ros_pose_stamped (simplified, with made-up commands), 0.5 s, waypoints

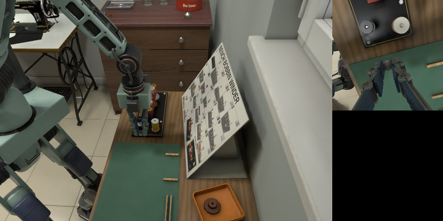R 383 206 879, 0 0 -100, 92 39 0, 16. Base. Camera 766 -279 1512, -37 65 -67, 89 46 -4
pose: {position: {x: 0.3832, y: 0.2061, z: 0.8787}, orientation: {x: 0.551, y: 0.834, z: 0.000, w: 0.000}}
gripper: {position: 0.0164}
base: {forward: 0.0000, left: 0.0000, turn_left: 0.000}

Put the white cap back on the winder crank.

pose: {position: {x: 0.3172, y: 0.3858, z: 0.9380}, orientation: {x: 0.551, y: 0.834, z: -0.001, w: -0.001}}
gripper: {position: 0.0000}
base: {forward: -0.0002, left: 0.0000, turn_left: 0.000}
